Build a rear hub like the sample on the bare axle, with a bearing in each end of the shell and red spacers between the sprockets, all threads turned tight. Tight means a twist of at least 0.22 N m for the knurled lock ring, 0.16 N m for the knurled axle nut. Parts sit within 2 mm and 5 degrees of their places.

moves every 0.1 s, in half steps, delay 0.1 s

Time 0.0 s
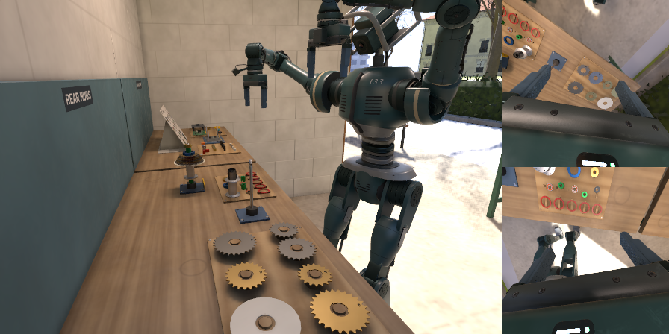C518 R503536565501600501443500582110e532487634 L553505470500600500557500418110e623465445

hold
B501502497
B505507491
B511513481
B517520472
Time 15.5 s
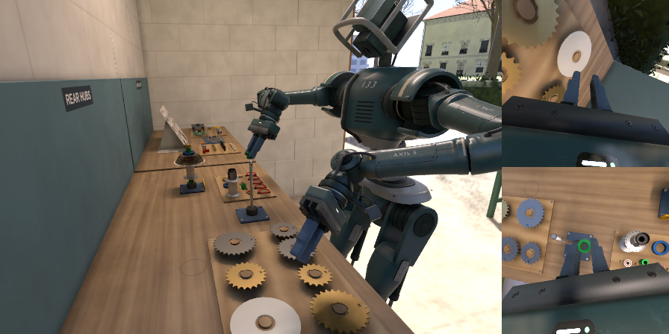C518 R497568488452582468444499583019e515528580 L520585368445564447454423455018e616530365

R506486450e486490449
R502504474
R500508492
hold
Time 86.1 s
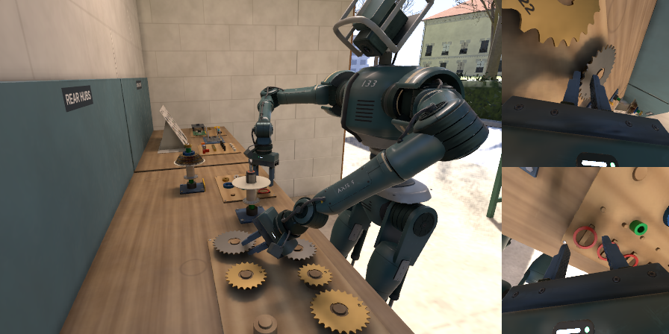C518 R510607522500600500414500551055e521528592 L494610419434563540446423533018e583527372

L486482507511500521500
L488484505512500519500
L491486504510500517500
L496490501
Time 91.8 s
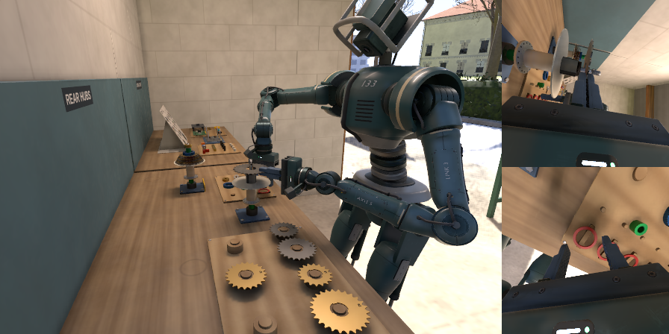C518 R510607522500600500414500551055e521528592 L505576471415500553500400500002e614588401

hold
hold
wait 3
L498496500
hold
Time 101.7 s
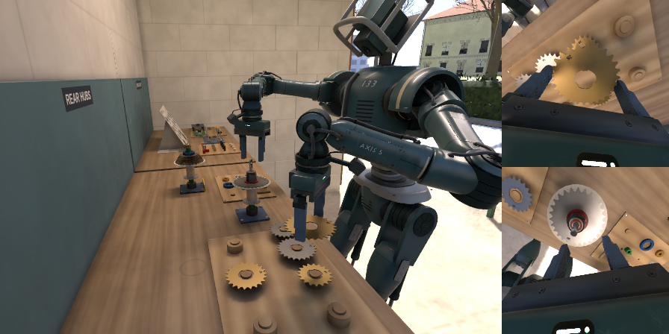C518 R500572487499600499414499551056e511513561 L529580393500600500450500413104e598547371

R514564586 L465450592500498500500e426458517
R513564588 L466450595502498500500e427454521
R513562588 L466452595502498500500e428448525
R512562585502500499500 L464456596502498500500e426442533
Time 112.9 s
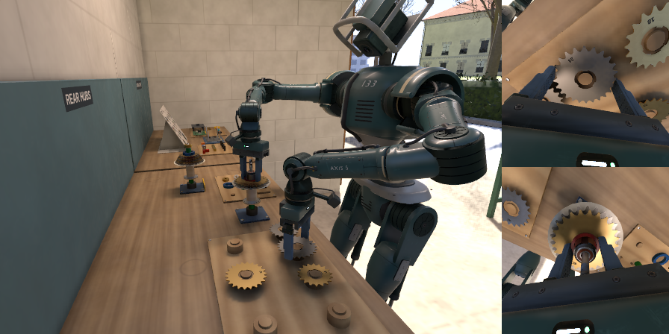C518 R498586477499600499414500551048e510518551 L527608415499600500448500414096e587537372

R500452500 L490406522
R500426502 L481404543
R500416506 L472416561500498498500e442470525
R502440525 L466422570
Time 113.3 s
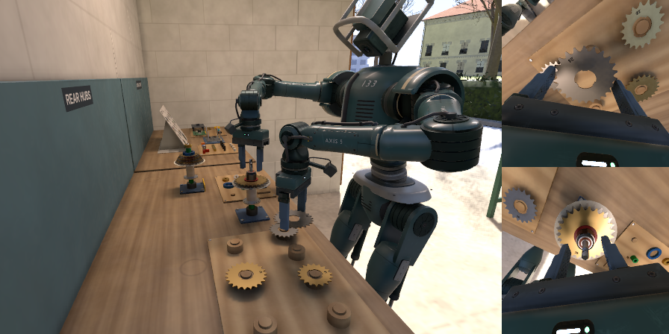C518 R498574477499600499414500551053e511514552 L524590422500600500448500414096e584532372

R504478549500500500503e504482549 L465424574500496500500
R506520574e505502571 L467424576
R506546590e508516584 L465426576
R506560598502500499500 L465428576500498500500
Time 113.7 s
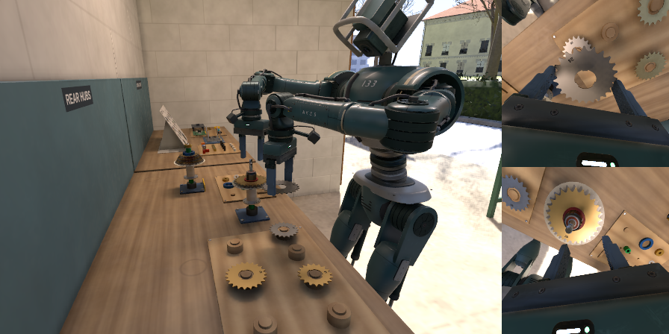C518 R499572489499600499414500551056e511510561 L517574437500600500450500413096e570526380

R508560601 L462432577500496500500
R508560601 L461442583
R508558601 L459454591500496502500
R508558601 L455472596
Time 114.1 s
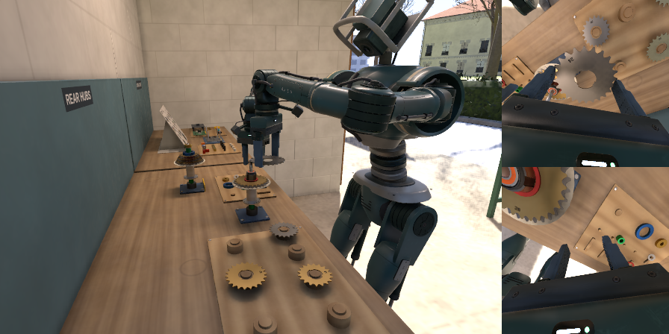C518 R501583507500600500414500551056e515516581 L510562452500600500452500412096e556519393

R508558599e542520579 L455488598500496500500e449484590
R508558599e548516574 L459498589e458484586
R506558598 L465508574501498502500
R509556597 L478530546
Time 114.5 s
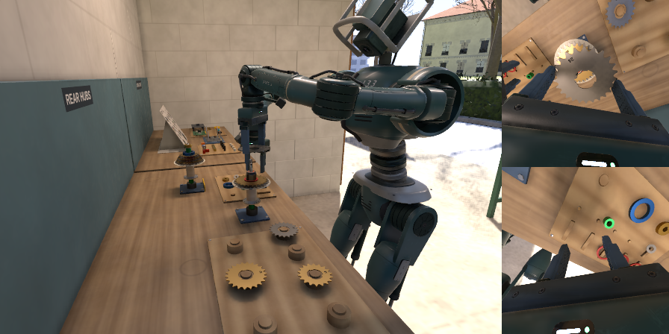C518 R502595528500600499414500551056e524521598 L501558472501600499454500411096e545515412

R507552588502500500500 L491554520
R506540565 L497572503500500500500
R504524542 L500572500
R501510521 L500560498
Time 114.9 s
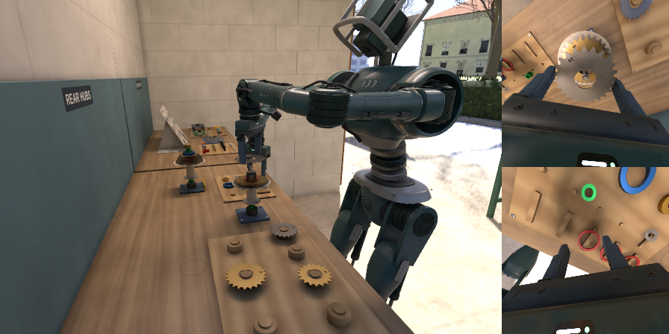C518 R504606547500600500414500551056e534525610 L498570478500600500455500411096e542520417

L500540498
L500520500
hold
L500500500
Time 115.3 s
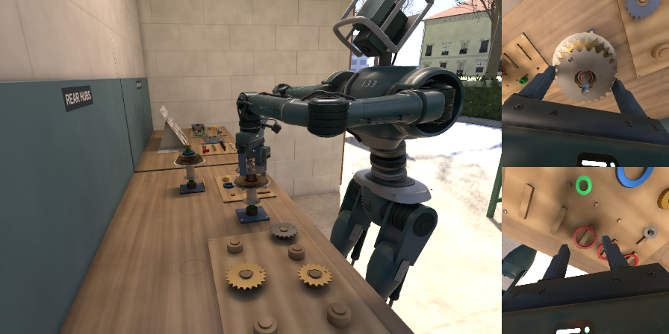C518 R504607549500600500414500551056e536525612 L498577478500600500455500411096e542525417

hold
hold
R500504500 L500502500495498495500
R500508500 L500506502490498489500
R500512500 L500506502492498492500
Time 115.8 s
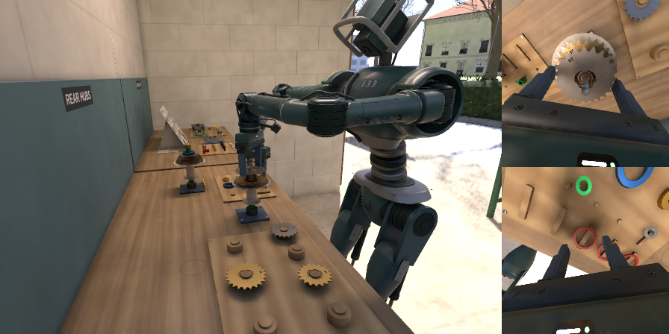C518 R504607549500600500414500551056e536525611 L498578478501600499455500411096e542526418

R500512500 L500506500497500497500
R500510498 L501504494
R500510498 L504504493
R500510500 L503506495
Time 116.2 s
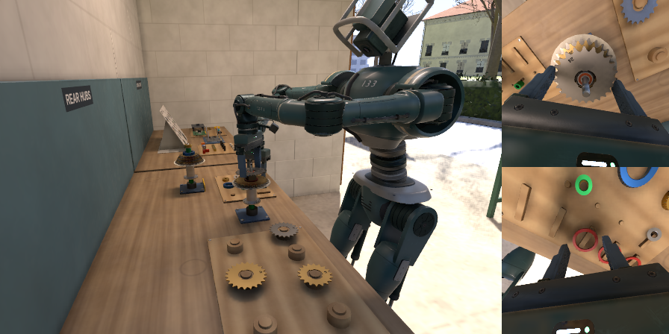C518 R504610549500600500414500551056e535526611 L498579478505600495455498411096e541526420

R500510500 L500506498
R500508500 L500508500
R500508500 L497508503
R500508500 L497506503
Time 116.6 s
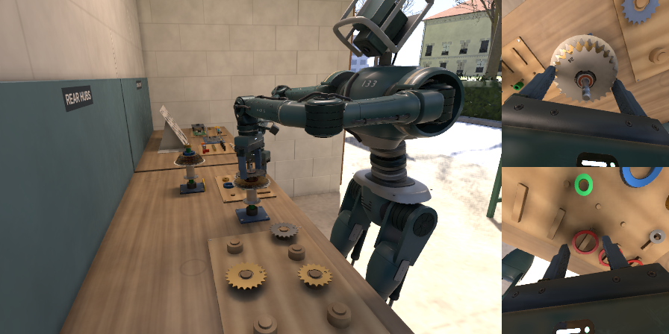C518 R504612549500600500414500551056e535527610 L498580478505600495455498411096e541526420

R500510500 L497502497
R500510500 L500502494
R500510500 L503502497
R500508500 L504502501
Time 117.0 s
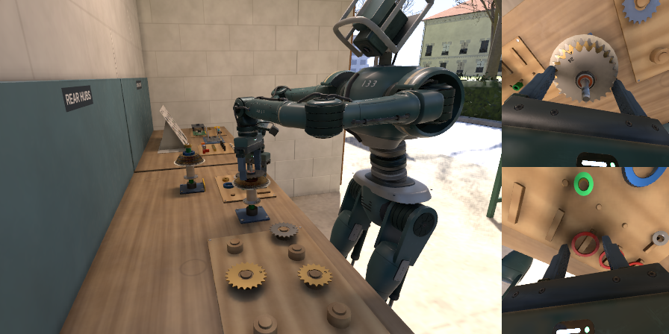C518 R504614549500600500414500551056e535528610 L498581478505600495455498411096e541527420

L501502504
R500502500500500500460 L497502505
R500500500500500500460 L498506501505500505500
R500500500500500500460 L500508500510500511500e509500471
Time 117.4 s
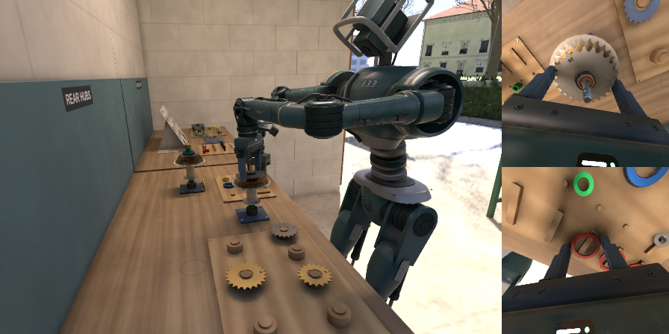C518 R504615549500600500414500551048e534528610 L498581478505600495455498411096e541527421

R500500500500500500460 L500510498508500508500
R500500500500500500490 L500508498
R500500500500500500490 L500510500
R500500500500500500490 L500510500
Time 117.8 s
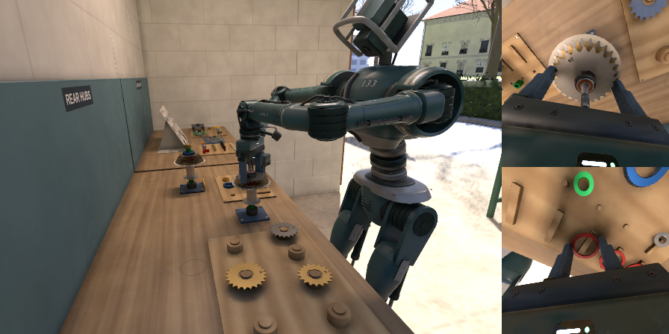C518 R504615549500600500414500551044e534528610 L498583478500600500455500410096e543528417

L500506500
L500502500
hold
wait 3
R500478500 L500500500500500500510
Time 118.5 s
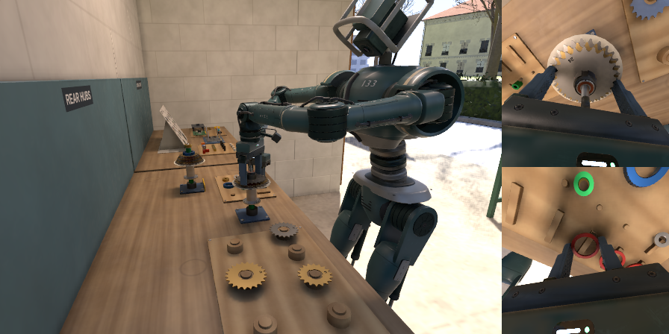C518 R504615549500600500414500551044e534528610 L498585478500600500455500410096e543528417

R500454498e506480508 L500498500500500500509
R499424489e503468505 L500480500
R498406477 L500456500
R496406451 L500426498
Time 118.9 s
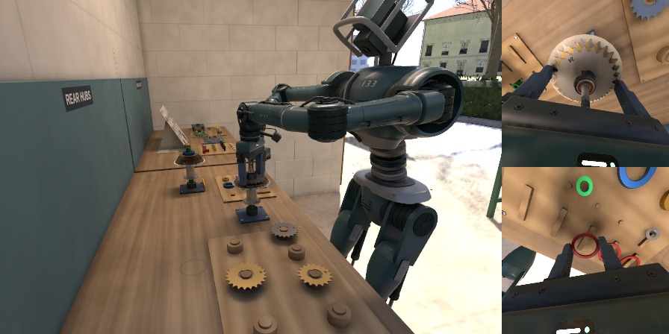C518 R504609548500600500414500551044e535524611 L498584478500600500455500410105e542528417

R495418431 L500412492500500500496
R494424418 L497424470
R492424416 L497452446
R494426416 L497478419500502500500
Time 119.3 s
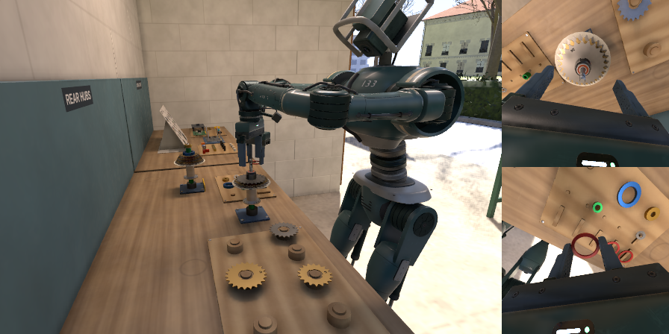C518 R503588535500600500414500551044e529519604 L498567475500600500455500411101e543520415

R494428416e459462434 L496496400e533496432
R495428414498500500500e462458429 L496506392500504500500e540500432
R493430412e465462423 L496508390e541502434
R492442407e467470416 L496514392500502498500
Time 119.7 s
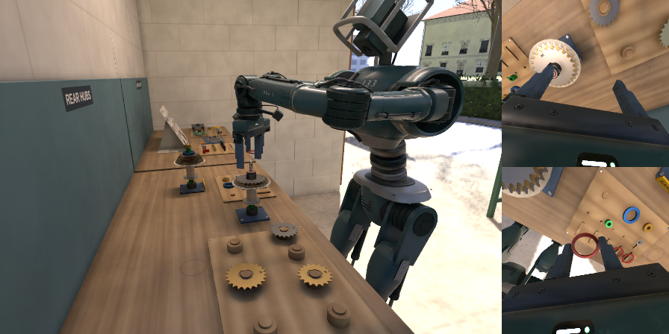C518 R501572517500600500414500551044e520511590 L497565456499600500454500411101e549519402

R492456401e470476406 L496522394500502498500
R489472394e474482399 L495532396500502500500
R490484392e479490396 L495540398500502500500
R492494399e485496402 L496548402500502500500
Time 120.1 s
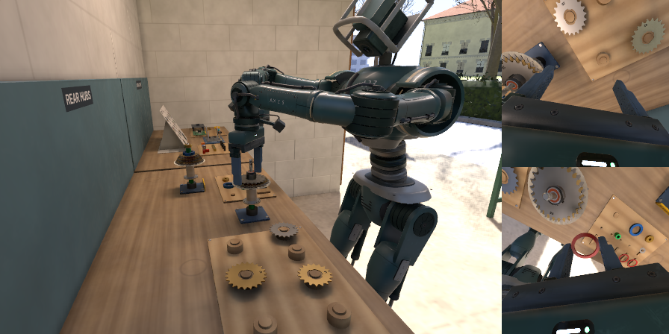C518 R500562497500600500414500551044e514505571 L496569433500600500452500412101e558522390

R493502412498500500500e493500414 L496556408498502500500
R494518441 L497564415498502500500
R496534468 L496570417500502500500
R499554489 L497574421500502500500
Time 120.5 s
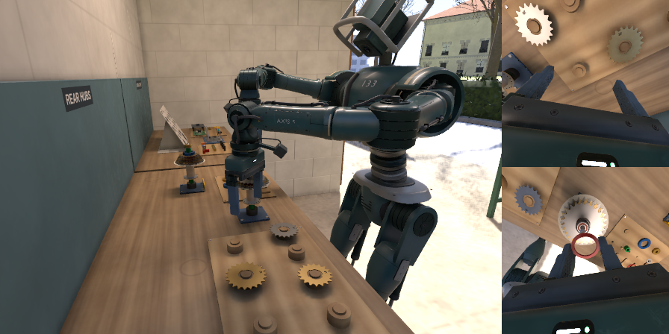C518 R498562480500600500414500551044e512506553 L495579416500600500451500413101e565527384

R500566498 L497574423500502502500
R500560500 L496570425500502502500
R498542500 L497564429
R500522500 L497548448500502500500
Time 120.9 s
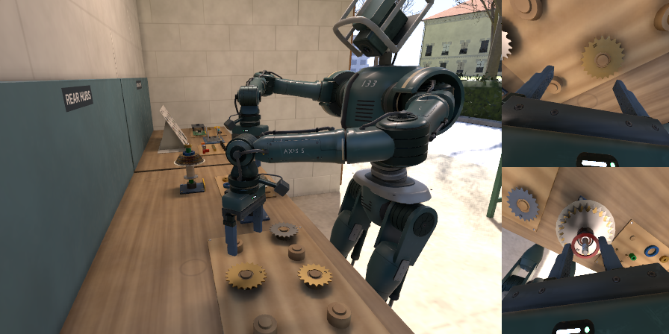C518 R498573477500600500414500551044e511512551 L495595399500600501450500414101e568533382

L498530468
L499512487
hold
hold
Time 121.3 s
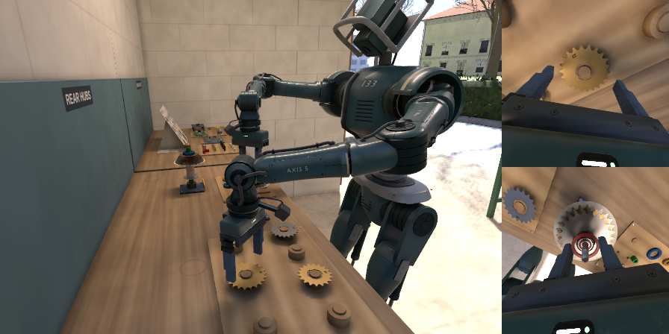C518 R498578477500600500414500551044e511513551 L494604389500600501449501414101e569536382

R500508500 L500514502498500501500
R502516500500500502500 L500530502e497504503
R502522500 L501536502498502500500
R500522500 L500528500
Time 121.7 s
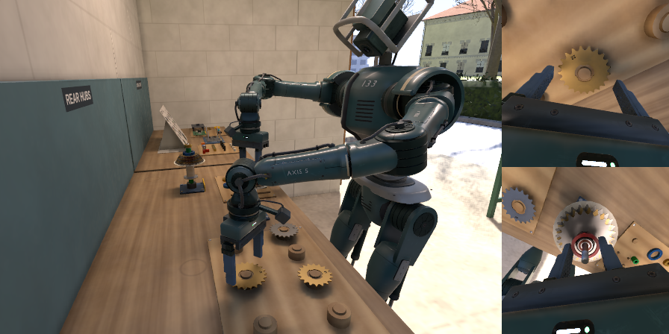C518 R498579477499600500414500551044e511514551 L494607389500600500449500414101e568537383

R498524500 L500520500
R500522500
R500514500 L500502502
hold
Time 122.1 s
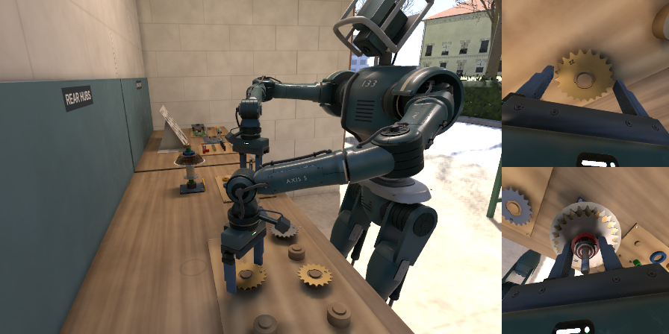C518 R498584477499600499414500551044e510517551 L494611389500600499448499415101e568539384

hold
L500500500500500500460
L500500500500500500460
L500500500500500500460
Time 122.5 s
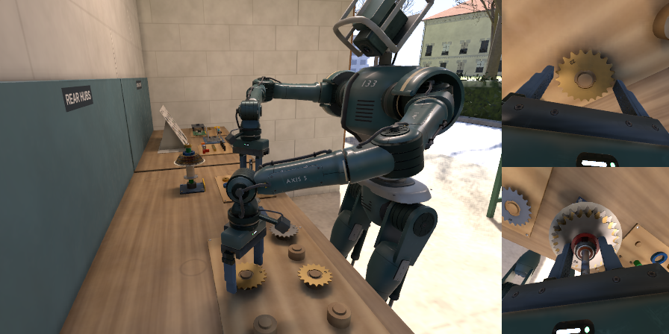C518 R498584477499600499414500551044e510517551 L494611390500600499448499415096e568539384

L500500500500500500460
L500500500500500500490
L500500500500500500490
L500500500500500500490
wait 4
R500500500500500500510 L500476500
R500496500500500500509 L500450502
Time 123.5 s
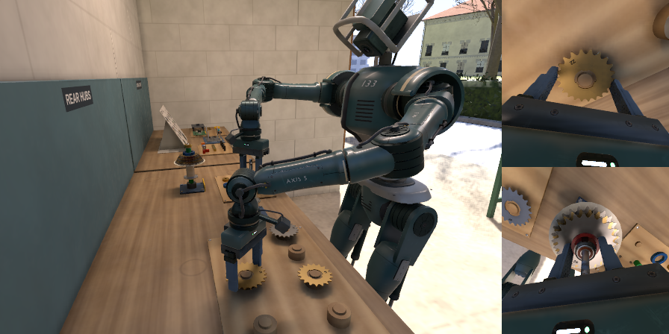C518 R498584477499600499414500551044e510517551 L494611390500600499448499415088e568539384

R500478500e502480500 L499420512
R500454500 L503408530500498500500
R501430502 L502408556
R501422511 L503422579500498498500
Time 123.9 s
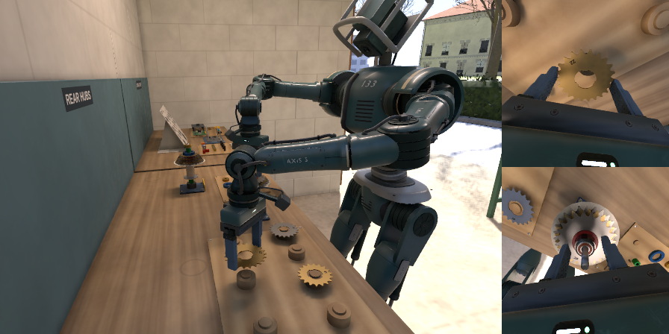C518 R498580477499600499414500551053e511514551 L495597392499600499448499414088e569533381

R501446531 L502432591500498498500e483472512
R501484554500500500503 L504434594500496500500e475466517
R501520579 L504434594
R503540596e509514587 L504434594500498500500
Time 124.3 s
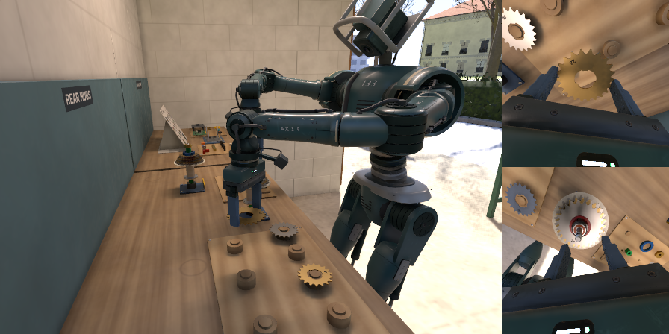C518 R498569481499600499414499551053e511509558 L495583408500600499450499414088e566526383

R504550602 L504432594500498498500
R504552602 L503434596500498498500
R504552602502500499500 L504442598502498500500
R503550604 L504452602500496500500
